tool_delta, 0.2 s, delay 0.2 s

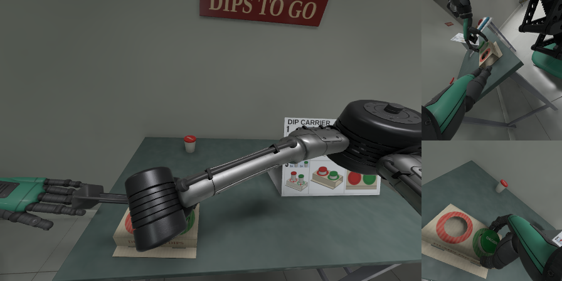R -59 337 195, 0 100 -1, 6 1 100, 65, tips 15 6 124, 24 87 125, 7 87 125, -9 39 65, -21 39 59. L -379 374 197, 13 98 18, -98 15 -11, 29, tips 55 -104 75, 27 -143 97, 5 -153 103, -17 -143 100, -40 -123 85. Base. Camera 1171, 3 53 85, 100 -6 0

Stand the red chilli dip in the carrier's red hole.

R502522467499498494509t500496500i500505500m500505500r500501500l500500500 L500500500500500500501t500500500i500500500m500500500r500497496 B500500500
